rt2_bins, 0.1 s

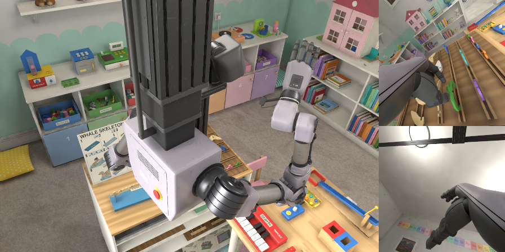R 461 -76 909, 87 49 4, -2 -3 100, 96, tips 15 -12 123, 26 105 124, 5 106 125, -16 106 122, -40 102 103. L 378 427 99, 4 -1 -100, -99 -11 -4, 13, tips 15 -27 124, 22 -67 125, 5 -44 74, -11 -40 66, -27 -37 59. Base. Camera -400 -594 1388, 48 60 -64, 79 -61 2

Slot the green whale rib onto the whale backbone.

0 128 128 128 128 128 128 0 128 128 128 128 128 128 128 128 128 128 128 128 128 128 128 128 128 124 129 127 128 220 128 128 128 128 128 128 128 128 128 128 128 128 128 128 128 128 128 128
